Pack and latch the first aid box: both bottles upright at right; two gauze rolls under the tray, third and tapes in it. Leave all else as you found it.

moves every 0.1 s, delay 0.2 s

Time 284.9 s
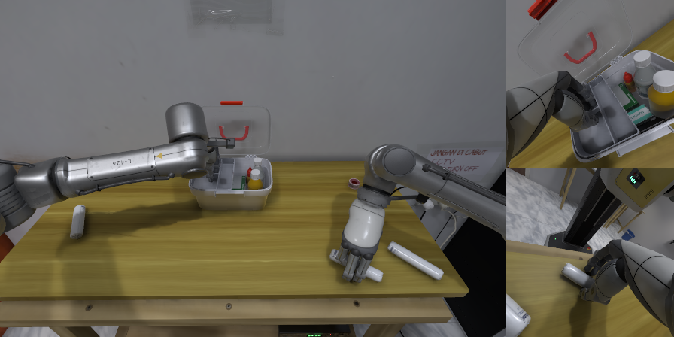C537 R562629330500600500447500415035t514525634i526577635m507577635r489544571e634584294 L475611389500600500501500400016t516466634i525433636m506433636r489456572e397572322 E505537

Ri500495500m500495500 Lt501496500i500507499m500506499
Ri500499500m500499500 Lt501496500i500506500m500505500
Rt501507498i499496499m499496499r500500499 Lt501496500i500504500m500504500
Rt501513496i499494498m499494497r500500497 Lt500499500i500501500m501500500
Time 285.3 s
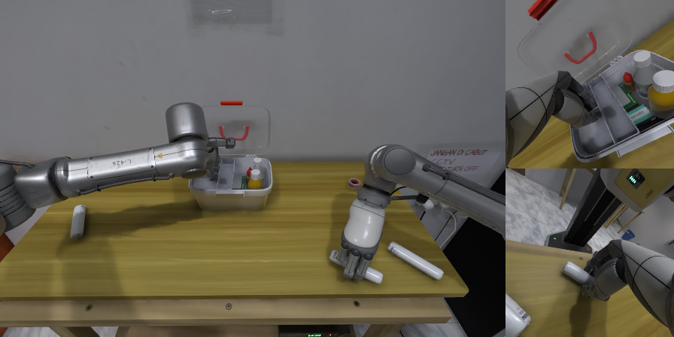C537 R562629330500600500447500415023t515531635i526571635m507571635r489544571e634584294 L475611389500600500501500400003t517460634i525441635m506440635r489456572e397572322 E505537

Rt501512497m500494498 Lt501494498i499503499m500501499r500500499
Rt500508498r500500497 Lt501488495i498505497m500504497r500500497
Rt500504499i500498500r500500497 Lt501486495i498507497m499506497
Rt499502499m500498500r500500497 Lt501487495r500500497
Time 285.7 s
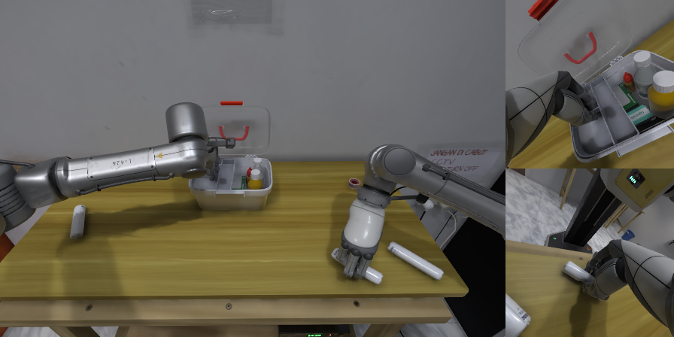C537 R562629330500600500447500415011t517540633i525567634m507566634r489544568e634584294 L475611389500600500501500400000t517458634i526443636m507442635r489456571e397572322 E505537

Rt499500500i500499500m500499500r500500497 Lt501487495i499508497r500500497
Rt499499500r500501497 Lt501487496r500500497
Ri500500501m499500500 Lt501487496r500500497
Rt499499501r500501501 Lt501487495r500499497
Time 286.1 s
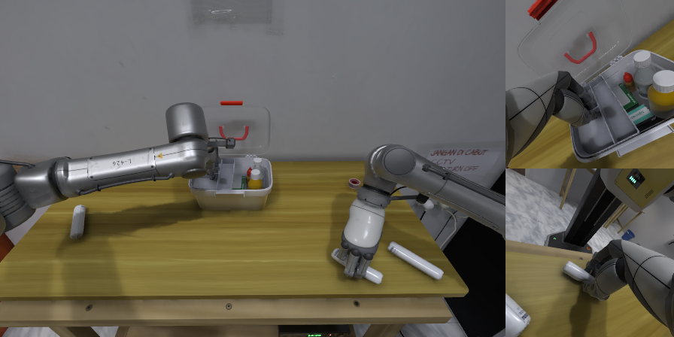C537 R562629330500600500447500415012t517539633i525567635m507566634r489544565e634584294 L475611389500600500501500400000t517457634i526443635m506443635r489456567e397572322 E505537

R500494499500501500500m500501500r500500503 L500495499t501487495r500499497
R500487499500503500500t500499501r500499503 L500489499t501487495r500499497
R494480502500507501500m500499501r500499503 L499482499t501487495
R486475506500510502500t500501500 L499476499t501487495r500499498e499484502
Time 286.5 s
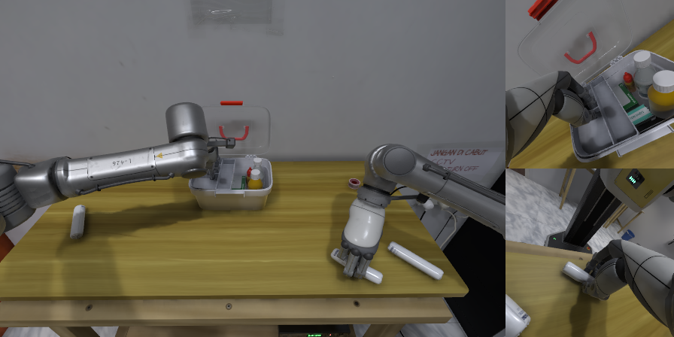C537 R562628330500600500447500415015t516536634i525568636m506567635r489545565e634583293 L475611389500600500501500400000t517457634i526444635m506442635r489455563e397572322 E505537

R474474513500511502500r500500502 L492475498t501487495
R462477518499512502500i500499500r500500502 L482477496t501487495r499498499
R454480522499513502500 L469484494t501487495
R453482523500513502500 L458491492t501487496
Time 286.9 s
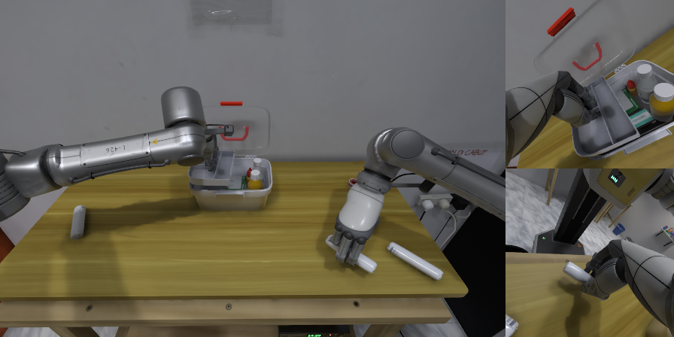C537 R554618334497600500435498424015t516535634i525568636m506566636r489544568e629580299 L473601389500600500501500400000t517457634i526444635m506442635r489454561e393565321 E505537

R453482523500512502500r500500501 L451496491t501487496
R453482523500512502500e470494524 L450498490500501500500t501487496
R453483523500513503500e469492523 L452499491t501487495
R454483524500513503500 L455499492t501487495
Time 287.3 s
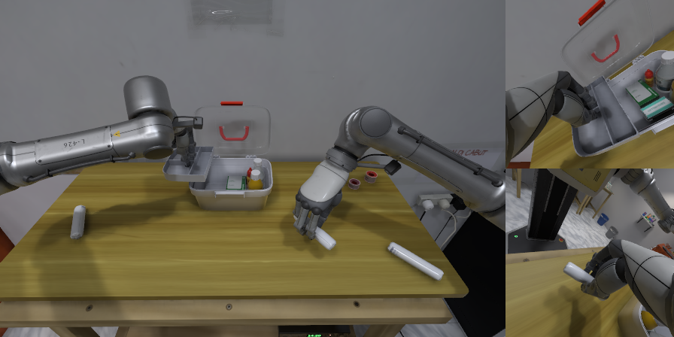C537 R534610344495600499422496438015t516535634i525567636m506566636r489544570e617578310 L455598386500600500501500400000t517457634i526444635m506442635r488453560e379562309 E505537

R455485526500513502500 L462499492t501487495
R455487528501513502500 L470499493t501487496i497508497
R456489530501512503500 L479499495t501487496
R458491532500512503500 L488498497t501487496
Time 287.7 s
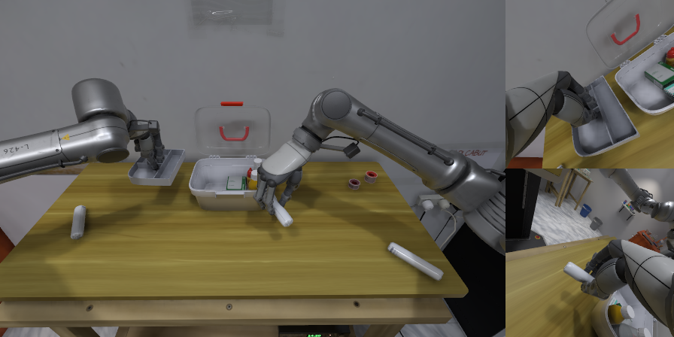C537 R513603355493600499411493454015t516535634i525567636m506566636r489544570e602574319 L437598382500600500500500400000t517457634i526444635m506442635r488453560e369558296 E505537

R459494534500513502500 L494498498t501487496
R460497535500513502500 Lt501488495
R462498536500513503500 Lt500488495
R464499536500513503500 Lt500488495
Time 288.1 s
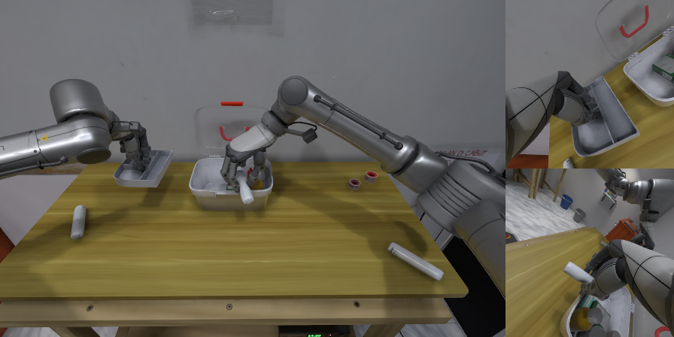C537 R494600369490599499405490472015t516535634i525567636m506566636r489544570e584571326 L432598381500600500500500400000t517457634i525443636m506442635r488453560e367557294 E505537

R469500532500513502500 Lt500487496
R475500526500512502500e470491503 Lt500487496
R483499518501510502500 Lt500487496
R490499511501508501500 Lt500487495
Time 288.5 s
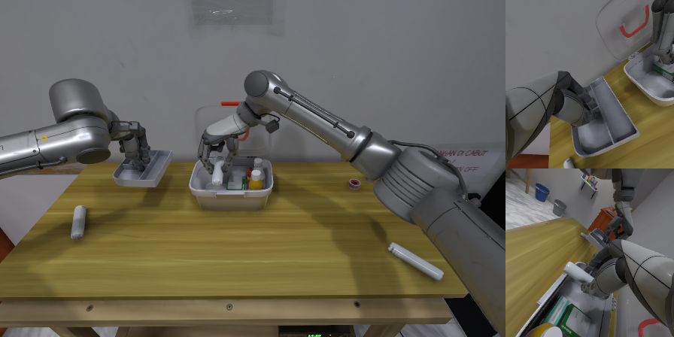C537 R481600383487599498402487488015t516535634i525567636m506566636r489544570e571569328 L432598381500600500500500400000t517457634i525444635m506443635r488453560e367557294 E505537

R496499505 Lt500487495
Lt500487495
Lt500487496
Lt500487496
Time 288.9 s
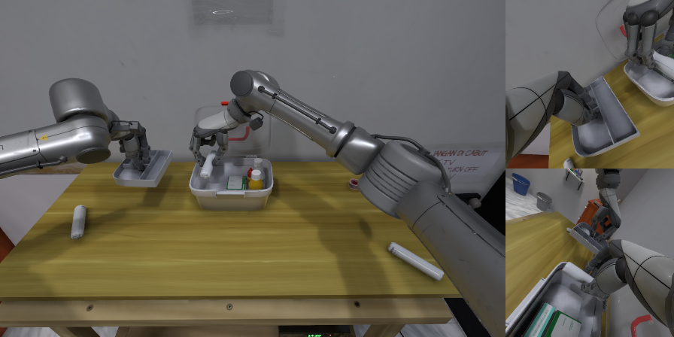C537 R475600389485599499401485499015t516535634i525567636m506566636r489544570e565566328 L432598381500600500500500400000t517457634i525443635m506443635r488453560e367557294 E505537

L501499499t500487495
Lt500487495
Lt500487495
R502499499 L502499499t500487495
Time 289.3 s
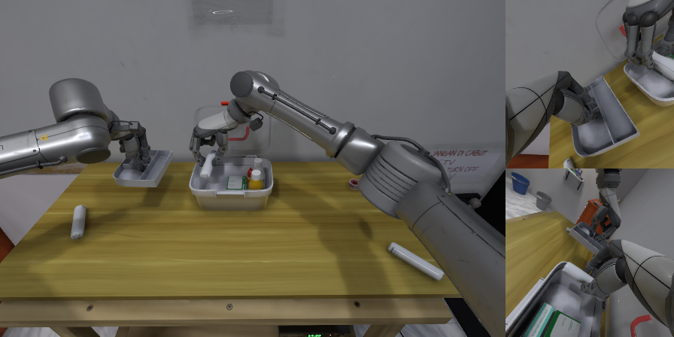C537 R475600389485599500401485499015t516535634i525567636m506566636r489544570e566567328 L432598381500600500500500400000t517457634i525443635m506443635r488453560e367557294 E505537

Lt500487495
Lt500487496
L501498499t499487496
Lt499487496
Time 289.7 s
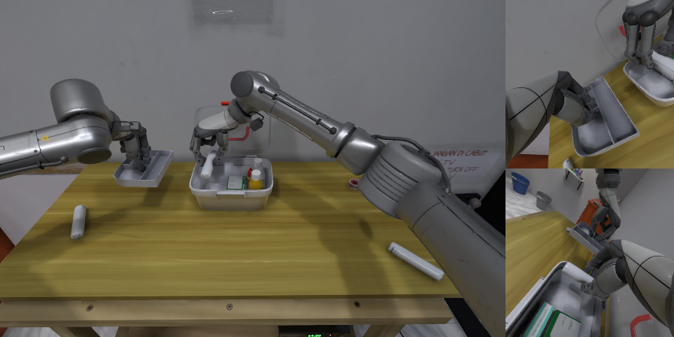C537 R475600389485599500401485499015t516535634i525567636m506566636r489544570e566567328 L432598381500600500500500400000t517457634i525443635m506443635r488453560e368557294 E505537

R502500498 Lt499487495
R504505499500501501500 Lt499487495
R506512499 Lt499487495
R506522499 Lt499487495
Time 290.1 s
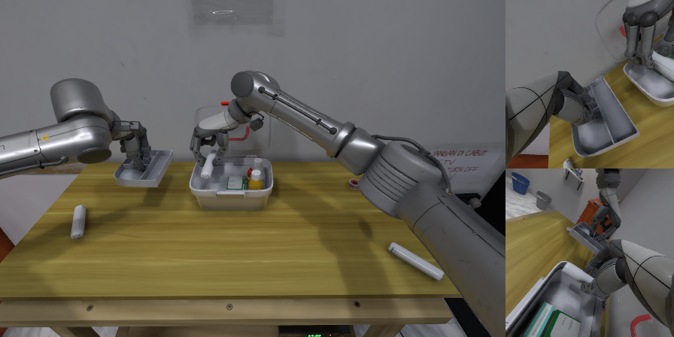C537 R475600389485599500401485499015t516535634i525567636m506566636r489544570e567568328 L432598381500600500500500400000t517457634i525443635m506443635r488453560e368557294 E505537

R503531499 Lt499487495
R499534499 Lt499487495
R497531499 Lt499487495m500504498
R497524499 Lt499487495
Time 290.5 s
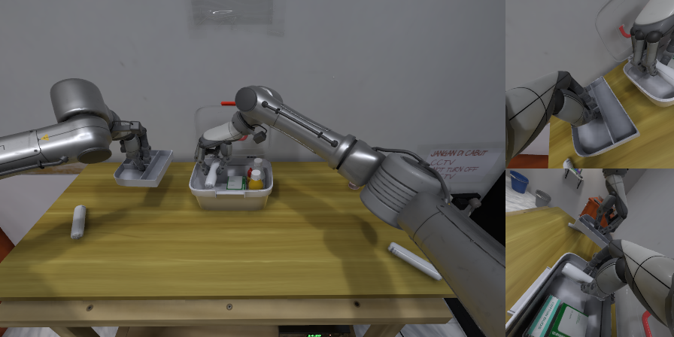C537 R477612389484599500401484500015t516535634i525567636m506566636r489544570e567575327 L432598381500600500500500400000t517457634i525443635m506443635r488453560e367557294 E505537

R499518499 Lt499488496
R500512498 Lt499488496
R501508498 Lt499488496
Rt500499500i500501500m500501500r500500501 Lt499487495
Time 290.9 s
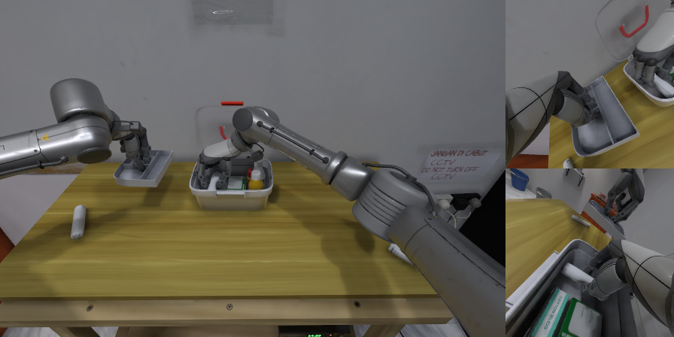C537 R475621389484599500401484500015t516535634i525567636m506566636r489544570e565579326 L432598381500600500500500400000t517457634i525443635m507443635r488453560e368557294 E505537

Rt499496500i500503500m501504500 Lt499487495
Rt499495500i500504500m501505500 Lt499487495
Rm500505500 Lt499488496
Rm500504500 Lt498488496
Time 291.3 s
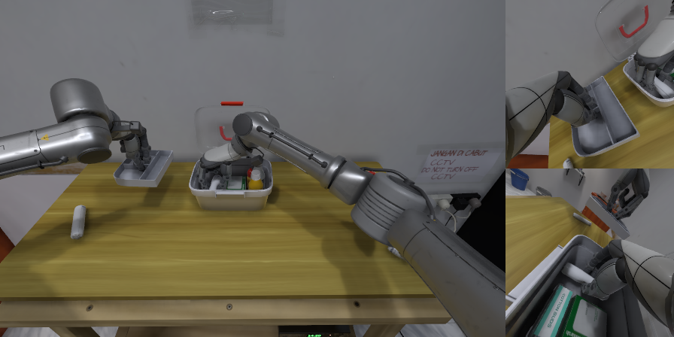C537 R475624389484599500401484500018t516534635i525568636m506567636r489544571e565581325 L432598381500600500500500400000t517457634i525444635m507443635r488453560e367557294 E505537

Rm500504500 Lt498488496
Lt498487495
Lt498487495
Lt498487495
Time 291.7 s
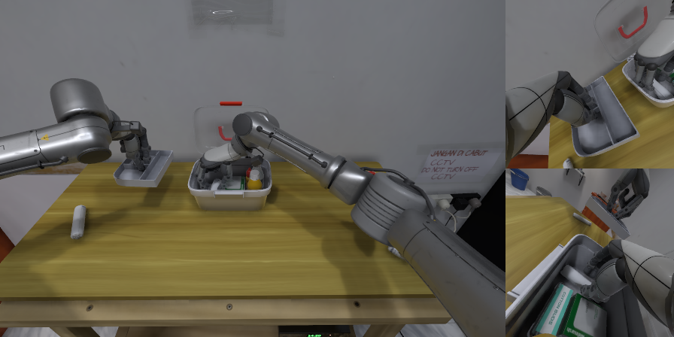C537 R475624389484599500401484500024t515530635i525571636m507571635r489544571e565580325 L432598381500600500500500400000t517458634i525444635m507443635r488453560e367557294 E505537

Lt498488496
Lt498488496
Lt498488496
R500498499 Lt498487495
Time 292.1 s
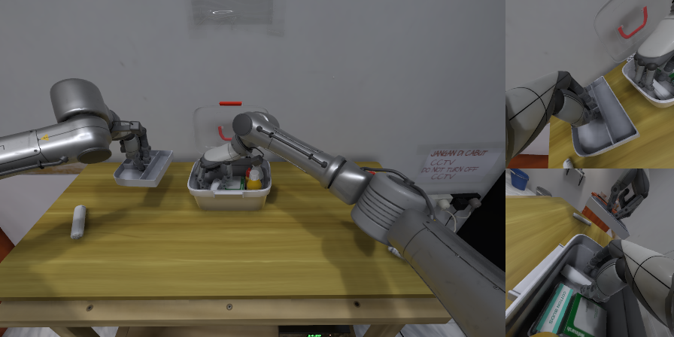C537 R475624389484599500401484500025t515530635i525571636m507572635r489544571e565580325 L432598381500600500500500400000t517457634i525444635m507443635r488453560e368557294 E505537

R501492499 Lt498487495
R503484498 Lt498487495
R506472498m500499501e505484504 Lt498488496
R508463498m500498500e507479505 Lt498488496
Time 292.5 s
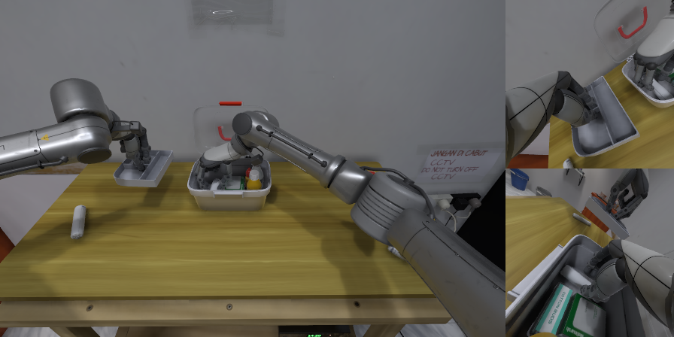C537 R475622389484599500401484500025t515530635i525571636m507573635r489544571e565580326 L432598381500600500500500400000t517457634i525444635m507443635r488453560e368557294 E505537

R510462495 Lt498488496
R514468490t500499500i500501500m500500499 Lt498487495
R523474481500498500500t499495500i500504500m500505500 Lt498487495
R532480471500496500500t499494499i500506499m500506500 Lt498487495
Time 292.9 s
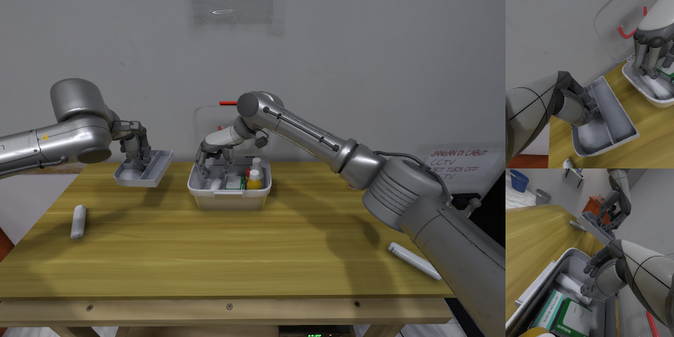C537 R479607388484599500401484500025t515530635i525571636m507571635r489544571e572572327 L432598381500600500500500400000t517458634i525444635m507443635r488453560e368557294 E505537

R538486467500494499500m500505500 Lt498488496
R542491467500492498500i500503500 Lt498488496
R544495470500491498500t500499500e539501488 Lt498488496
R546499472500491498500e539501486 Lt498487495
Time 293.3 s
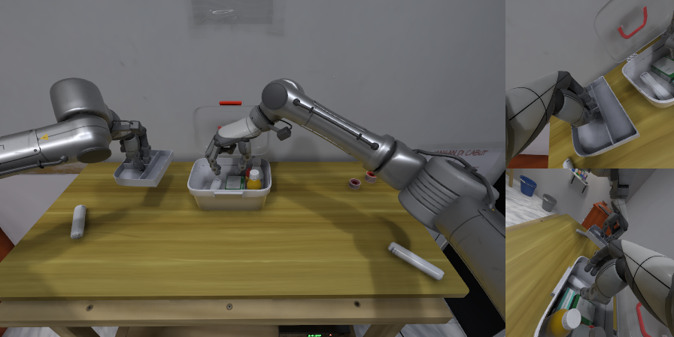C537 R491600378485599501401485495036t514525634i525577635m507577635r489544571e586572325 L432598381500600500500500400000t517457634i525444635m507443635r488453560e367557294 E505537

R548502475500491498500e537503484 Lt497487495e501498502
R549505477500491498500e534505483 Lt497487495
R550507480500491498500e532504482 Lt497488496
R550508481500490498500e531503481 Lt497488496
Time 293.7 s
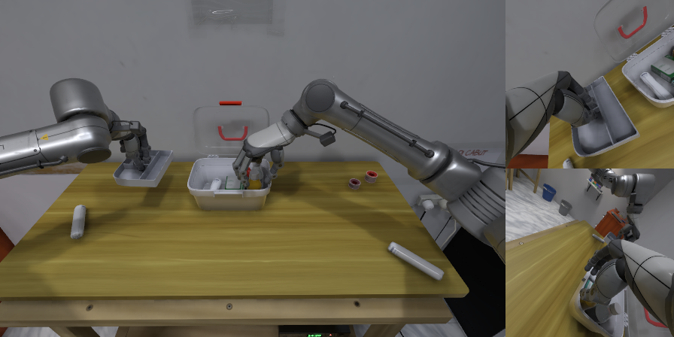C537 R510599366488599501402488482038t514524634i525578636m507578635r489544571e605573319 L432598381500600500500500400000t517457634i525444635m507443635r488453560e367556294 E505537

R550508481500490498500 Lt497488496
R550509481500491498500 Lt497487495i499507497
R551509481499491498500 Lt497487495
R551509481499491498500 Lt497487495
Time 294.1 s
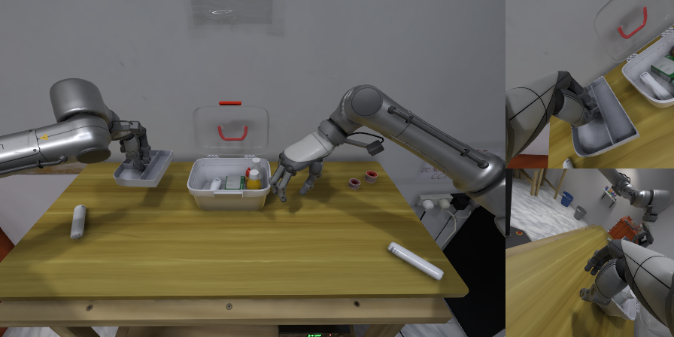C537 R531602358490599501405491469038t514524634i525578636m507578635r489544571e619575310 L432598382500600500500500400000t517458634i525444635m507443635r488453560e367556294 E505537

R550508481500491498500 Lt497488495
R550508481500491498500 Lt497488495
R550509481500491497500e522495477 Lt497488496
R550509481500491497500e521493477 Lt497488496
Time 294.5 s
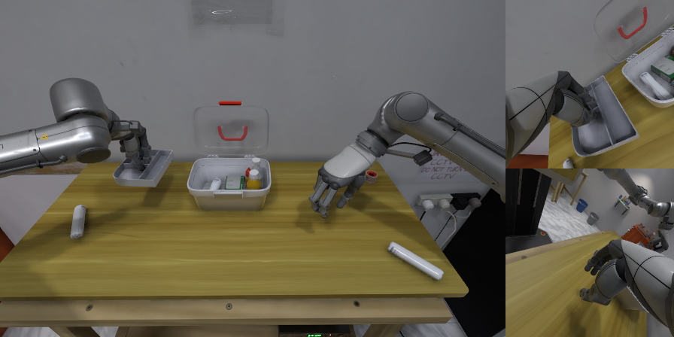C537 R553606351492600501410493457038t514524634i525578636m507578635r489544571e632575299 L432598382500600500500500400000t517457634i526444635m507442635r488453560e367556294 E505537

R550508481500491498500 Lt497488496
R549509482499491498500 Lt497487496
R548509482499491498500 Lt497487496
R545508483500491498500 Lt497488496
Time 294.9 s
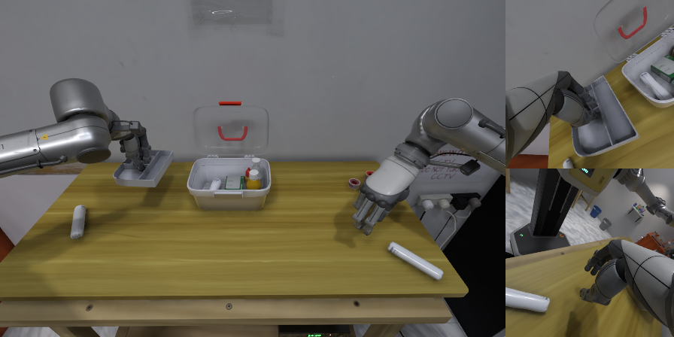C537 R577610342496600501417497444038t514524634i525578636m507578635r489544571e644573285 L432598382500600500500500400000t517458634i526444635m507442635r488453560e367556294 E505537

R537506486500491498500 Lt497488495
R528505489500491498500 Lt497488495
R519503492499493498500e503494496 Lt497488495
R512502495499496498500e502491499 Lt497488496
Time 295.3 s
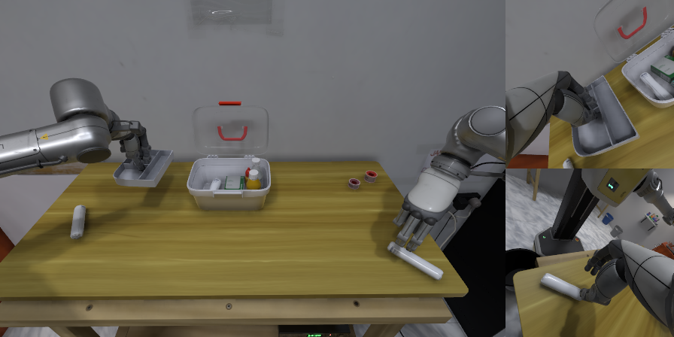C537 R594613336498600501425499433038t514524634i525578636m507578635r489544571e649571278 L432598382500600500500500400000t517458634i526444635m507442635r488453560e367556294 E505537

Re500494502 Lt497488496
Lt497488496
Lt497488496
Lt497488496
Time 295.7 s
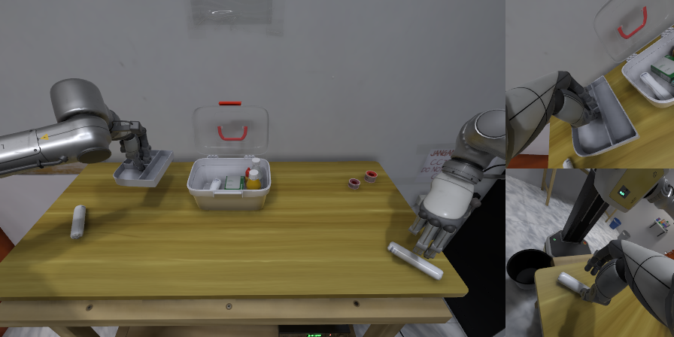C537 R599614334500600500429500429038t514524634i525578636m507578635r489544571e650568277 L432598382500600500500500400000t517458634i526444635m507442635r488453560e367556294 E505537

Lt497488496
Lt497488495
Lt497488495
R499500499 Lt497488495
Lt497488496
Lt497488496
Lt497488496
Lt497488496
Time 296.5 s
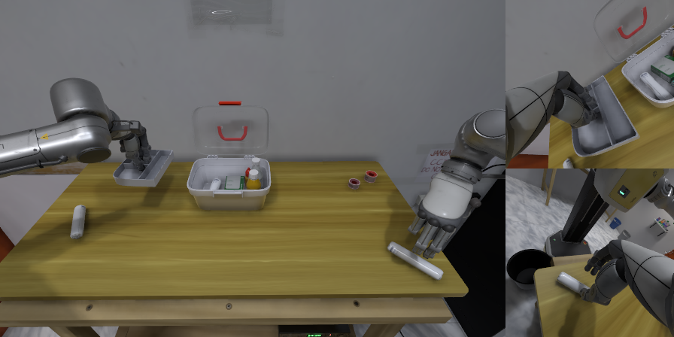C537 R599614334500600500429500429038t514524634i525578636m507578635r489544571e649568277 L432598382500600500500500400000t517458634i526444635m507442635r488453560e367556294 E505537

R499502499 Lt497488496
R498506499 Lt497488496
R497514498501499500500 Lt497488496
R496521497 Lt497488496
R496524498 Lt497488496
R498522499 Lt497488496
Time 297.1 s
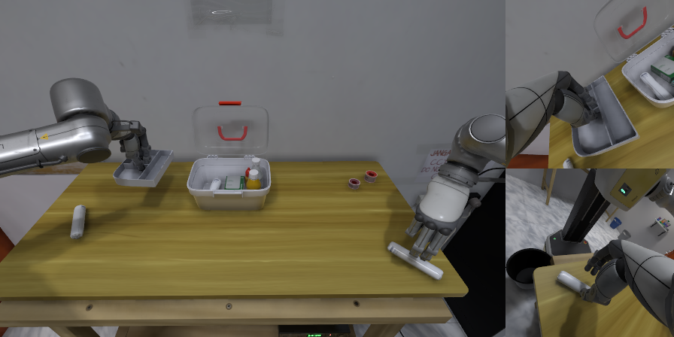C537 R598619334500600500430500429038t514524634i525578636m507578635r489544571e649572277 L432598382500600500500500400000t517458634i526444635m507442635r488453560e367556294 E505537

R499517499 Lt497488495
R500510498 Lt497488495
R500504499 Lt497488495
R500501499 Lt497488496
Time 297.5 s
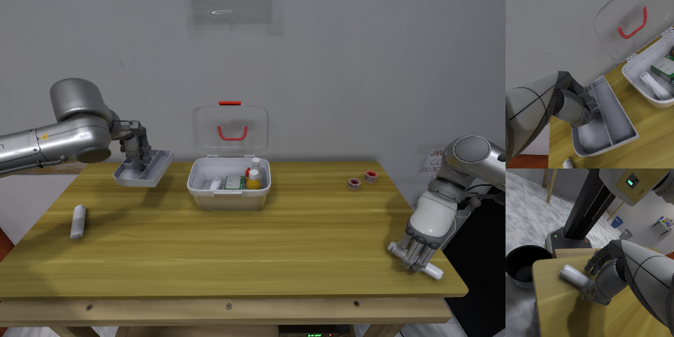C537 R597628334500600500430500429038t514524634i525578636m507578635r489544571e648576276 L432598382500600500500500400000t517458634i526444635m507442635r488453560e367556294 E505537

Lt497488496
Rt500501500i500497500m500498500 Lt497488496
Rt501504500i500495500m500495500 Lt497488496
Ri500494500 Lt497488496
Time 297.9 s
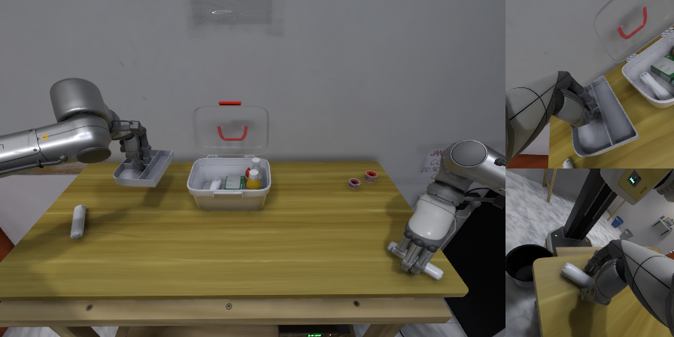C537 R597629334500600500430500429037t514524634i525577636m507577635r489544571e648576276 L432598382500600500500500400000t517458634i526444635m507442635r488453560e367556294 E505537

Rt501504500i500494500m500495500 Lt497488496
Ri500495500m500495500 Lt497488496
Rt500503501 Lt497488496
Rt500503501 Lt497488496
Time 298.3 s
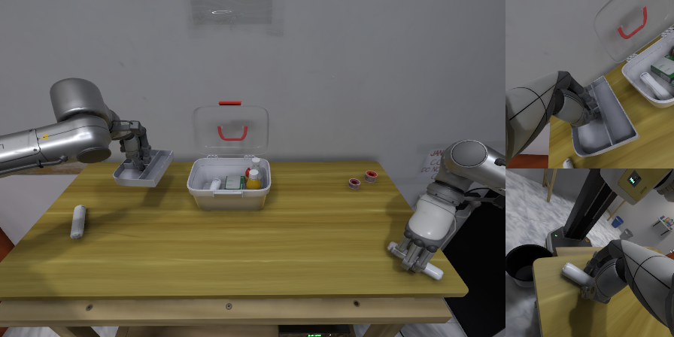C537 R597629334500600500430500429026t515528634i525570636m507571635r489544571e648576276 L432598382500600500500500400000t517458634i526444635m507442635r488453560e367556294 E505537

Rt500501500i500499500 Lt497488495
Rt500506498i500495499m500496499 Lt497488495
Rt501510497i499492498m500494498r500500497 Lt497488496
Rt501509498 Lt497488496
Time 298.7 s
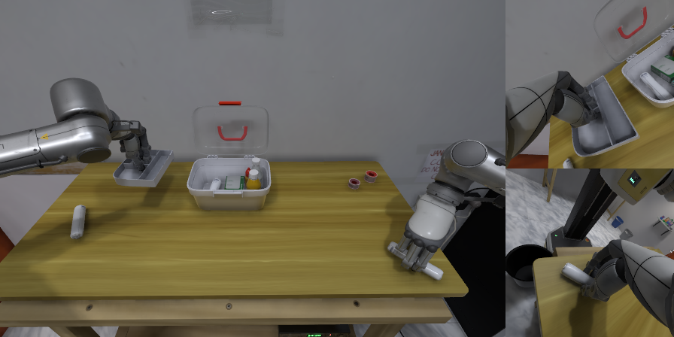C537 R597629334500600500430500429022t515530634i525568636m507569635r489544571e648576276 L432598382500600500500500400000t517458634i526444635m507442635r488453560e367556294 E505537

Rt500505499i500497499m500497499r500500497 Lt497488496
Rt500502500i500499500m500499500r500500497 Lt497488496
Rt499500500r500500497 Lt497488496
Rr500501498 Lt497488496
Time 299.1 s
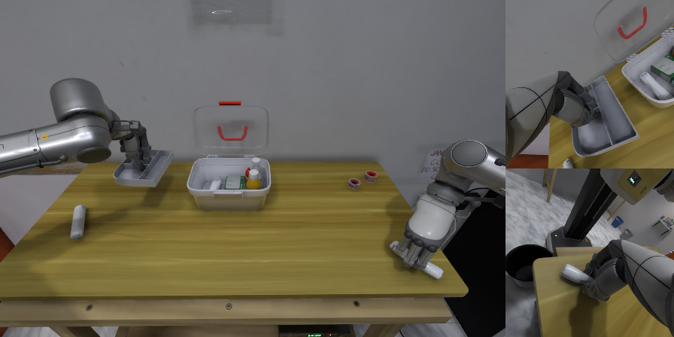C537 R597629334500600500430500429013t516535633i525563635m507565634r489544567e648576276 L432598382500600500500500400000t517458634i526444635m507442635r488453560e367556294 E505537

R500498499t500499500i500499500m500500501 Lt497488496
R500492499500501500500r500500501 Lt497488496i498507497
R498485500500503500500r500499503 Lt497488496
R492478502500505501500 Lt497488496
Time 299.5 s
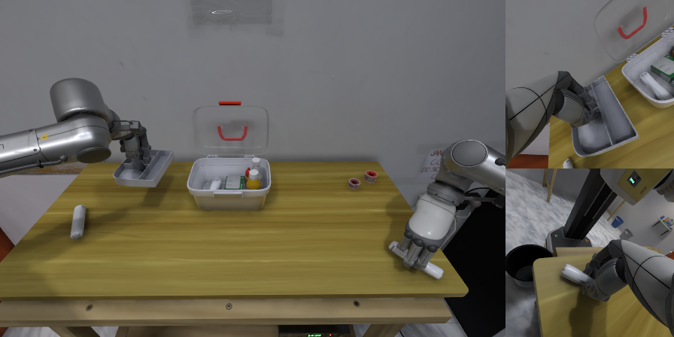C537 R597628334500600500430500429015t516533634i525564635m507565635r489545565e648576276 L432598382500600500500500400000t517458634i526444635m507442635r488453560e367556294 E505537

R483475505500506501500r500500502 Lt497488495
R469476509500507501500r500500502 Lt497488495
R458478513500508502500t500500501 Lt497488495
R454480515500508502500i500500501e484499526 Lt497488496
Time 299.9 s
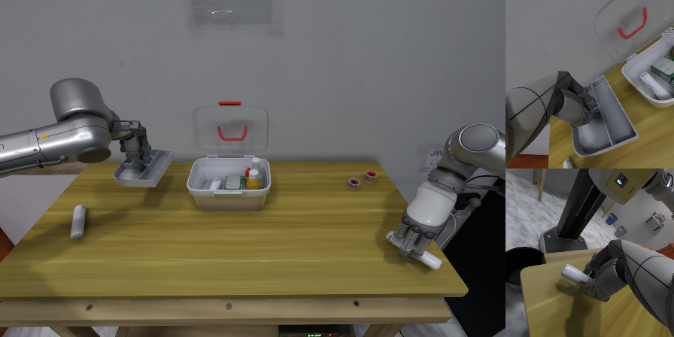C537 R589618336499600500423500436016t516533634i525564635m507565635r489544569e647573280 L432598382500600500500500400000t517458634i526444635m507442635r488453560e367556294 E505537

R453482515500507502500t500501500e481498529 Lt497488496
R452482515500507502500i500499500m500499500 Lt497488496
R452482515500508502500t500502499i500498499r500500501 Lt497488496
R452482515500508502500m500498500 Lt497488496
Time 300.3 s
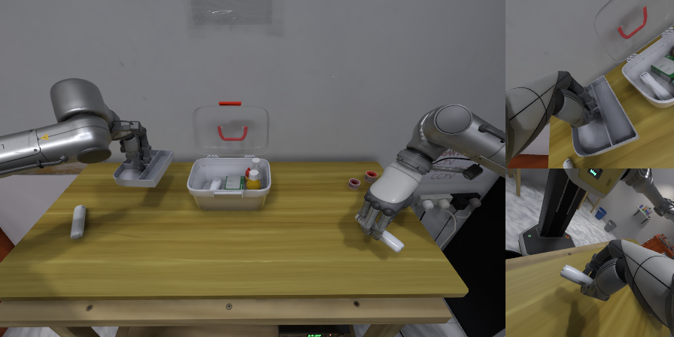C537 R569610343497600500417497445016t516532634i525564636m507565635r489544569e640572291 L432598382500600500500500400000t517458634i526444635m507442635r488453560e367556294 E505537

R452483515500508502500t500502500 Lt497488496
R452483515500508502500 Lt497488496
R453482516500508502500 Lt497488496
R453483516500507502500 Lt497488496
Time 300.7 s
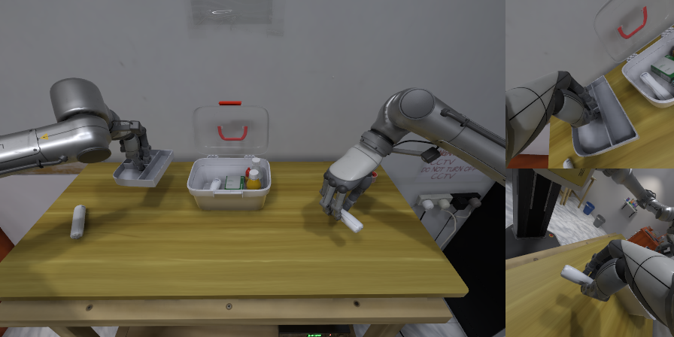C537 R548602350495600499411495455015t516532634i526563635m507564636r489544570e629572303 L432598382500600500500500400000t517458634i526444635m507442635r488453560e367556294 E505537

R453485517501507501500e469493525 Lt497488496
R453487518501508501500e467493524 Lt497488496
R453489520500508502500e464496523 Lt497488496
R453493522500508502500e463497521 Lt497488496
